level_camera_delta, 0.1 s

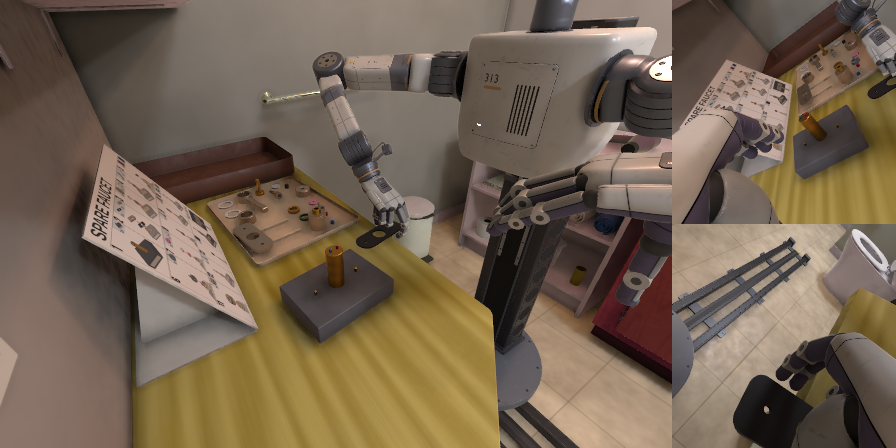R 114 456 690, 0 100 0, 66 0 -75, 66, tips 15 7 125, 24 88 126, 6 87 125, -10 40 67, -21 39 60. L 209 197 237, -22 95 22, 68 31 -67, 96, tips 15 12 123, 21 -106 124, 4 -106 125, -13 -107 122, -28 -104 102. Base. Camera 1314, -3 54 84, 100 6 0

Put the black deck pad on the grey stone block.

R500500500500500500495t500505500i500495500m500494500r500500500l501500499 L500500500
